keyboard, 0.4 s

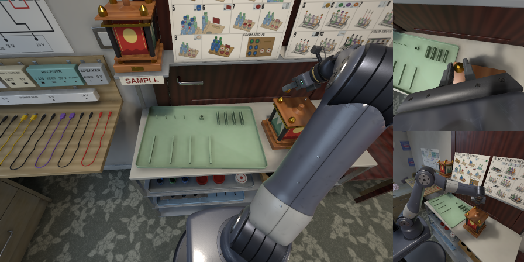R 382 439 582, -29 81 51, 87 -1 49, 24. Base. Camera 691, 0 78 62, 100 0 0

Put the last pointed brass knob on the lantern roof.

> d83 r19 w4 q12 x24
